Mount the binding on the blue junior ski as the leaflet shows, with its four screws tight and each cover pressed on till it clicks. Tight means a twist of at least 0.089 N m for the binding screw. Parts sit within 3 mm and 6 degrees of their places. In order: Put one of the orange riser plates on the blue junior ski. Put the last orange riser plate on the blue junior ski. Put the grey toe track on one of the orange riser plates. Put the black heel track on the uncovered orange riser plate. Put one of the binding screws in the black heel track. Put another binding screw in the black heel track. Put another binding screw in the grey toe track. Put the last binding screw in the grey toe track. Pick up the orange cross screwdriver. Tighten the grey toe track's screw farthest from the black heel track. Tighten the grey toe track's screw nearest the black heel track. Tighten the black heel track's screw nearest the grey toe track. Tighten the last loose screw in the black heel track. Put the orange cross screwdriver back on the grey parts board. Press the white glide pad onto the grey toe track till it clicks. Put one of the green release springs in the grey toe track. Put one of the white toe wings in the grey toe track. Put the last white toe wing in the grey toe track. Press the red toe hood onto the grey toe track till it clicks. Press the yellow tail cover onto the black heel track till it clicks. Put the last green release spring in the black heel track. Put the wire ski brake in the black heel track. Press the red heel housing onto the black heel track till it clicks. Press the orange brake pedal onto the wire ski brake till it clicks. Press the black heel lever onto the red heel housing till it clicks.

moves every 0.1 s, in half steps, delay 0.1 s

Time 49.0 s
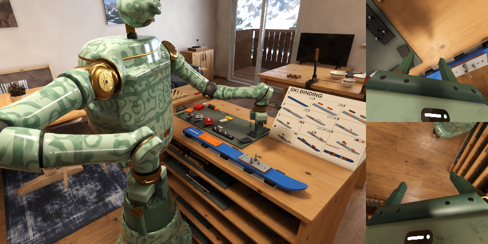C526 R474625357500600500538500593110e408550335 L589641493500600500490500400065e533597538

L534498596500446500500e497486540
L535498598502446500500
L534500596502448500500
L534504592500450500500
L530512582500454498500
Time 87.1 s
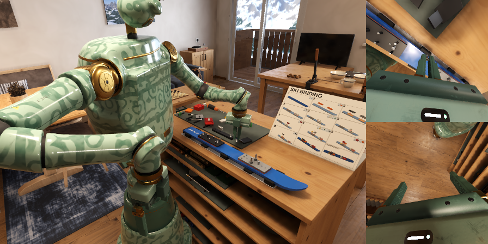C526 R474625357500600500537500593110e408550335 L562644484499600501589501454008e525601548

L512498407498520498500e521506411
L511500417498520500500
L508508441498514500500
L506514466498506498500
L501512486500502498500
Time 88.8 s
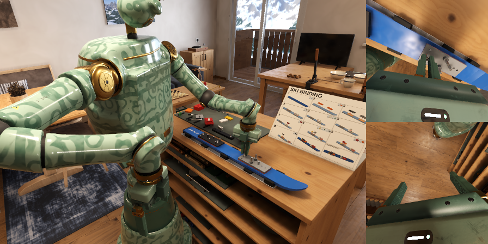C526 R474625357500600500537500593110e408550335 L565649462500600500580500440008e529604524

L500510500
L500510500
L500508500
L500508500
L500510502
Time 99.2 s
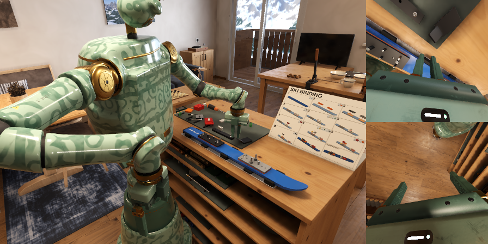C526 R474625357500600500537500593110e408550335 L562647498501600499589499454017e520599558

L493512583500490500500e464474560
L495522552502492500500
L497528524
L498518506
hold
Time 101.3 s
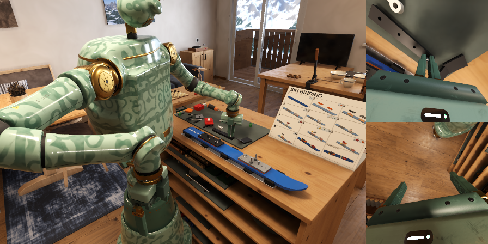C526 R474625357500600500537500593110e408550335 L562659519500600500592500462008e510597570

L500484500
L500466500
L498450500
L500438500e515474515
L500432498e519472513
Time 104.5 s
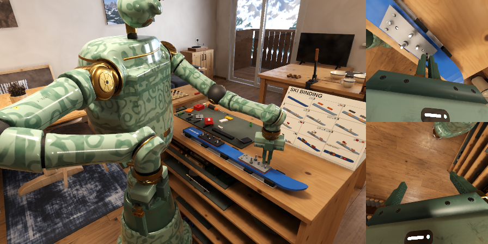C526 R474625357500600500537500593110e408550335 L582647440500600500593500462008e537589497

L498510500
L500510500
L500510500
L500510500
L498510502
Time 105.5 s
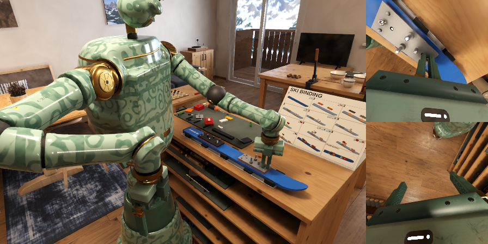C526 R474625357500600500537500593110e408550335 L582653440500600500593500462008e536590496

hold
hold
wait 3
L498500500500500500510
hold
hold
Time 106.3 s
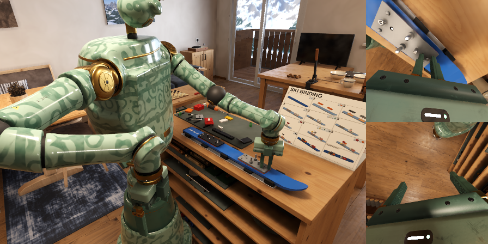C526 R474625357500600500537500593110e408550335 L582653440500600500593500462018e536590496

L500494502
L500488502
L500476500
L500464502
L497454516500488502500
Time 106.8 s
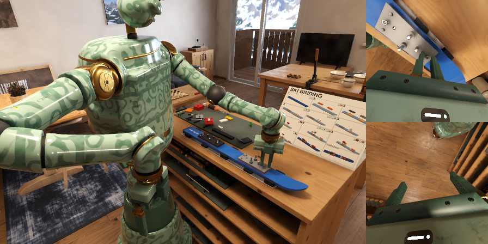C526 R474625357500600500537500593110e408550335 L582650440500600500593500462018e536590496

L494450538502474502500
L490466567502456500500
L485488591500440500520
L484500605500432502500
L484500607502430502500
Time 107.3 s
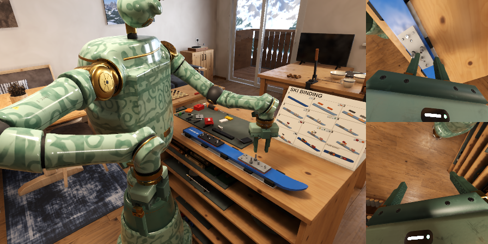C526 R474625357500600500537500593110e408550335 L580641456501600499600499499038e537595511

L482500605502430502500
L482502605502430502500
L482502607500430504500
L484500607500430502500
L484500607502430502500e470490592
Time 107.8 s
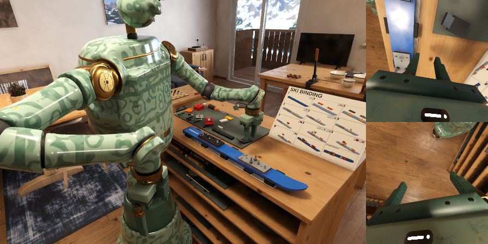C526 R474625357500600500537500593110e408550335 L575641485500600499580500560038e532598539

L482502605502430502500e465486588
L482502605500430502500e463478588
L484500607500430502500e461472587
L484500607502430502500e461466583
L484500605502430502500e459460579
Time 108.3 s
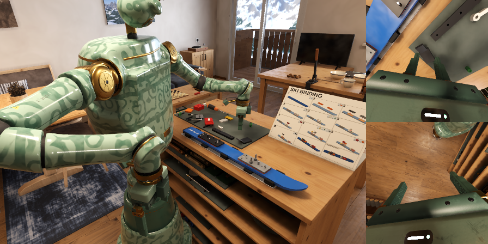C526 R474625358500600500537500593110e408550335 L571641513500600500526500597038e522593563

L484498603500430500500e456454573
L484498603500430500500e456448569
L484500605502432502500e458442563
L484500605502432502500e459436557
L484500603500432500500e459436551
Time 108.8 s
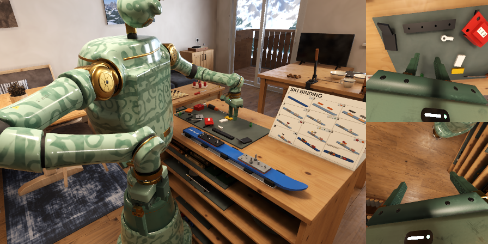C526 R474625358500600500537500593110e408550335 L567641542500600500461500592038e510580583

L484500603500432500500e459442543
L484500603502432500500e456468529
L484500603502432502500e451492519
L482500605502430502500e449510511
L482500605502430502500
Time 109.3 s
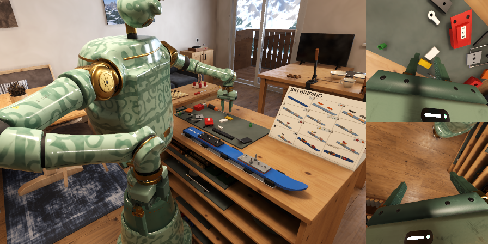C526 R474625357500600500537500593110e408550335 L563641570500600499413500549038e498569593

L482502605502432502500
L482504605502432500500
L482502605502432500500
L480502603502430502500
L482502603502430502500
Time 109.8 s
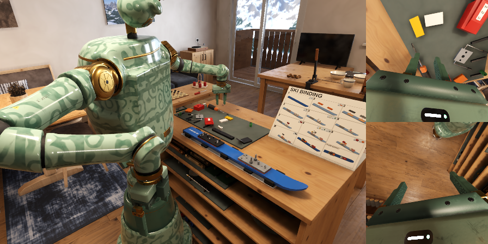C526 R474625358500600500537500593110e408550335 L559641599500600499401500485038e488572594

L482504601502432502500
L485520581502448502500
L489542553502466500500
L494550526502484500500
L496544508
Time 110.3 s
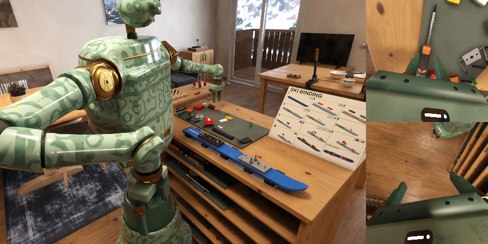C526 R474625358500600500537500593110e408550335 L556647620500600499420500441038e491572594

L498528500502500500500
L500512498
hold
hold
L498512498
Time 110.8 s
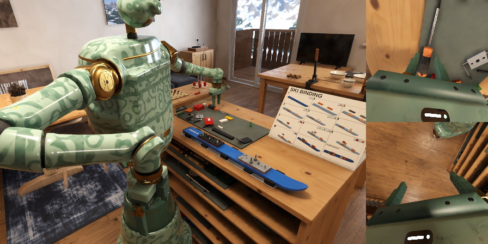C526 R474625358500600500537500593110e408550335 L556652620500600500420500440038e492574592

L498526498
L500532498498500500500
L500532500
L500532500
L500528500
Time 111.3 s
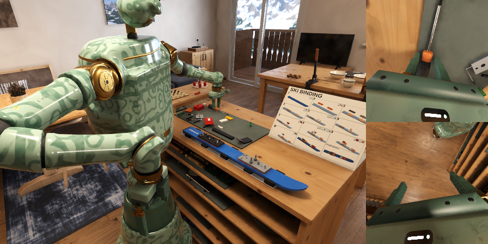C526 R474625358500600500537500593110e408550335 L555659620500600499420499440038e495578590

L500516500
hold
hold
L498498500500500500462
hold
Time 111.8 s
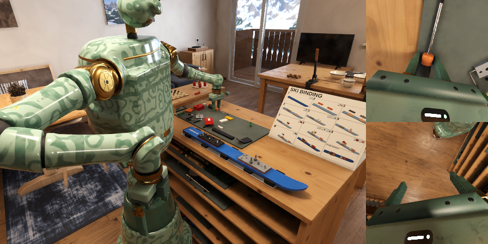C526 R474625358500600500537500593110e408550335 L555662620500600499420499440037e496580589

L500500500
hold
L500498500
L500486500
L500470500
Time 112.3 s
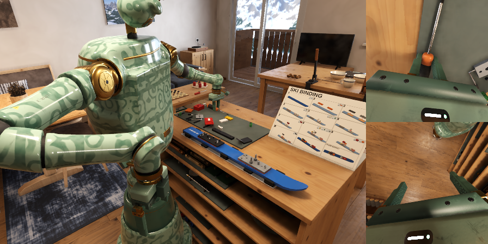C526 R474625358500600500537500593110e408550335 L555662620500600499420499440026e496580589

L500454500
L500446498
L500452500500500500500
L500464500
L500480500
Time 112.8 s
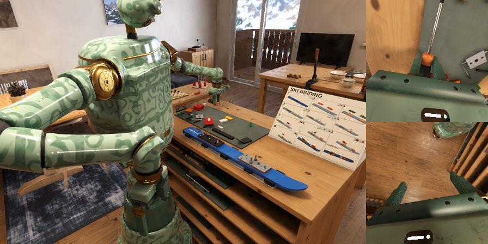C526 R474625357500600500537500593110e408550335 L555650620500600500420500440026e492574593

hold
hold
B500500501
B498502508
B495505520
B492508534
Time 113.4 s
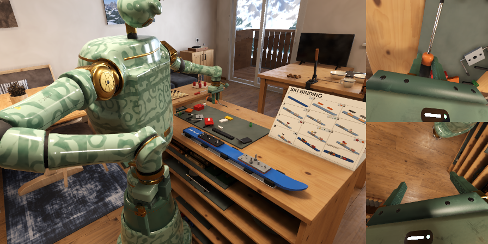C526 R476625358500600500536500593110e410550335 L553648622500600500421500439026e490573594

B488510547
B485513558
B484515566
B482515570
B481516572
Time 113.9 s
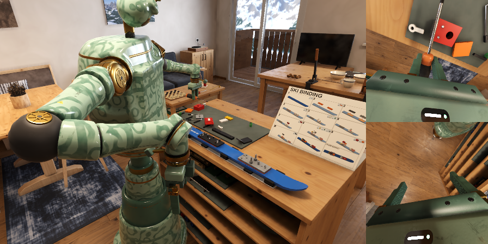C526 R493625376500600500516500599110e431550339 L514649650500600500435500424026e462573608

B482516571
B483514567
B485513559
B488511548
B491508535
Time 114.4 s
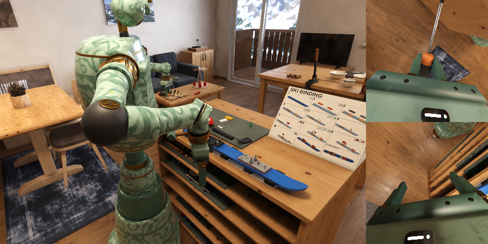C526 R508625401500600500491500600110e458550350 L462649672500600500456500410026e420573619

B495505522
hold
hold
hold
hold
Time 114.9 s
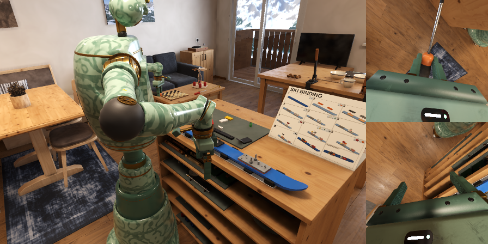C526 R511625407500600500486500599110e465550354 L450649674500600500461500408026e407573620

hold
hold
hold
L503482495500504500500
L507468486500512500500
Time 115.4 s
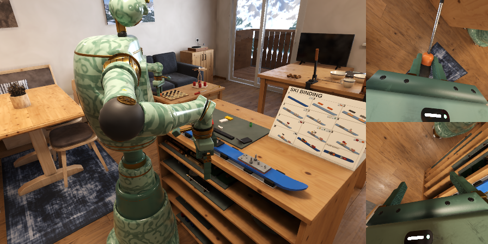C526 R511625407500600500486500599110e465550354 L450648674500600500460500408026e408573620

L519470458500530500500
L533478429500548500500
L541482413500560500500
L545484406497566501500
L545484406497568501500
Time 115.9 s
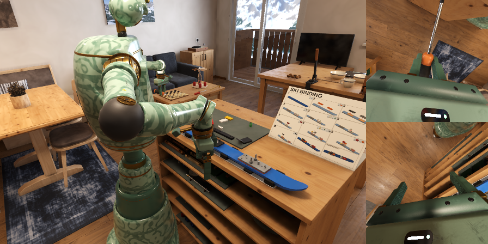C526 R511625407500600500486500599110e465550354 L458641658500600501428501431026e400571617

L547484407498568499500
L547486405498568499500
L548486403497568501500
L546486404497568501500
L546484404497568501500
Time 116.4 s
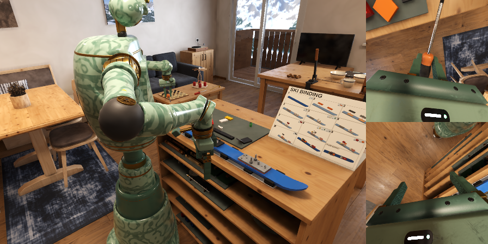C526 R511625407500600500486500599110e465550354 L470637633500600501401500488026e400570618

L547484405498568499500e539486520
L549484406498568499500
L547484405498568499500
L547486407496566498500
L543486419497558496500
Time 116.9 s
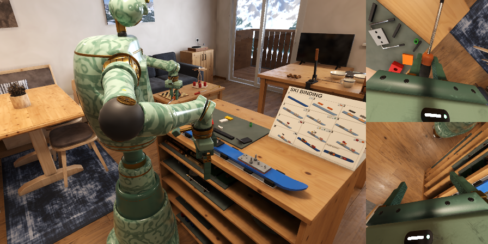C526 R511625407500600500486500599110e465550354 L483634607500600501413500549026e413563624

L536486433497550496500e620364520
L535488435496548494500
L542488420495556488500
L548484408493562483500
L552484401489564477500
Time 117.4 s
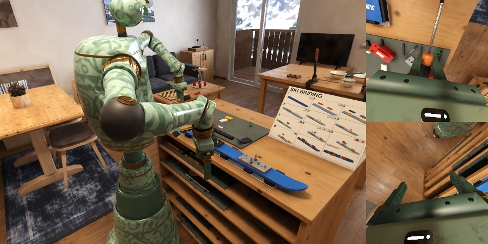C526 R511625407500600500486500599110e465550354 L494630587506600498449505586026e443535627

R501498503502500501460 L555484400487564471500e567480478
R504494518504500500460 L554484402487564471500e570474472
R509488536509500500460 L553484399487564471500e577472462
R517480560516500504485 L551484398486564470500e572480460
R523474579521500504500 L550482400486564470500e561494463
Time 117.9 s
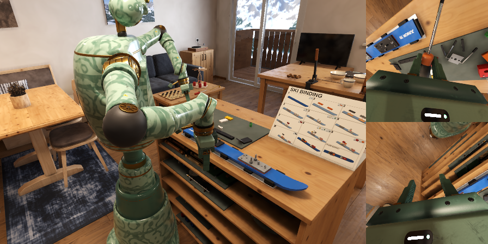C526 R512623412499600505486495599056e466554355 L508626559523595478509520598026e464528619

R527470594523500503500 L550482400486564470500
R527468598525500504500 L550480400486564470500
R529466599527500504500 L549480402487564469500
R527468594526500502500 L546482404487560471500
R521474573520500501500 L535486426491548478500e549490446
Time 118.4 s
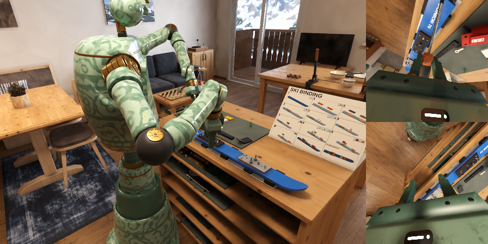C526 R520614438496596527487473595056e479574365 L520622532526584452567520571026e482526607

R513480554515500501500 L527488446493536483500e531496464
R511482546513500502500 L521488457494528486500e518512482
R511484546513500502500 L516490468495522488500e510520494
R509488531509500500500 L508492484496512494500
R504494513
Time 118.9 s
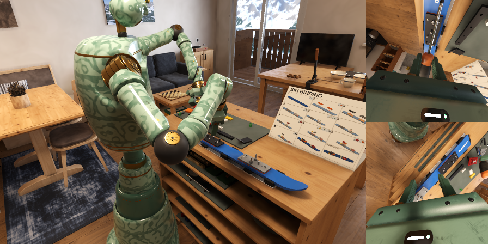C526 R524609452494592539487460591056e488580373 L526619519521578440587513547026e491527598

hold
L500498500
hold
hold
R502496510503500504500
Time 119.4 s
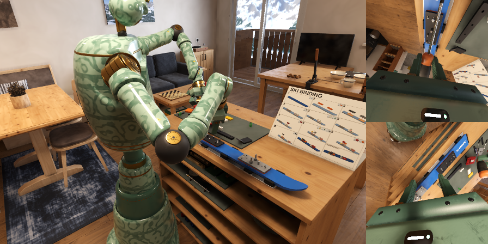C526 R525609453494592540487460591056e489581374 L527619519521577440587513547026e491527598

R507492526506498505500e521514521
R516486548511494510500e538518541
R524480568513490513500e552516557
R527474581516490517500e557510569
R527472585518490518500e555508574
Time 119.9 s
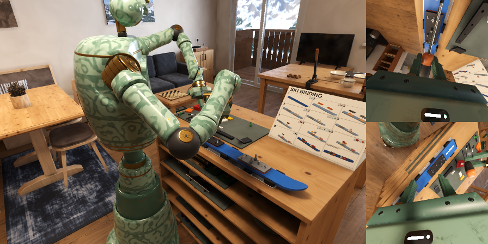C526 R529606465484587547486451586056e496583383 L527619519521577440587513547026e490527598

R529470586519490516500e550506579
R529472586519490516500
R528472588520490519500
R529472586520490519500
R520482581517490515500
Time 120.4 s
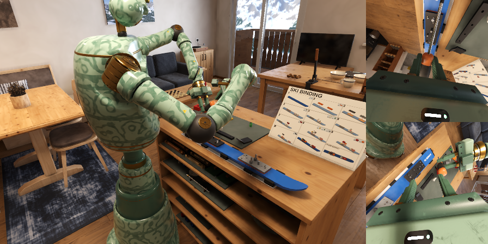C526 R537598488464573558489435575056e510584404 L527619519521577440587513547026e491527598

R505500574513494511500e513510572
R494514557508498506500e501520552
R487520538e492522530
R488516519
hold
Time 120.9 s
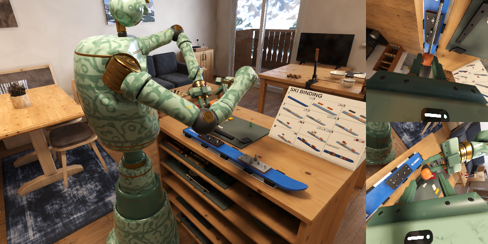C526 R537600504456566562491429569056e514586420 L527619519521577440587513547026e491527598

R498502499
hold
hold
R496508504498498499500
R487520513496498498500
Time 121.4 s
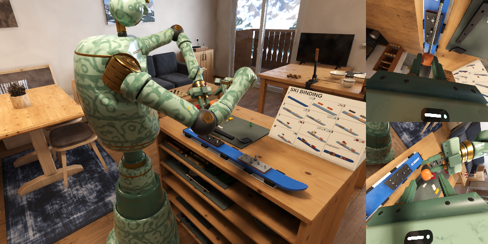C526 R537601504457566562490429569056e513587421 L527619519521577440587513547026e491527598

R479530523496498498500
R475536528
R473538531498500499500
R474538534
R478534531
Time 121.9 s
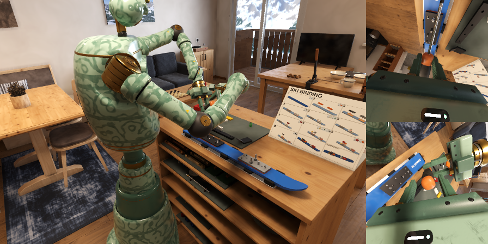C526 R531610512457568559489431571056e511591425 L527619519521577440587513547026e491527598

R480528526
R487518516
hold
R498500499
R498498499500500500460
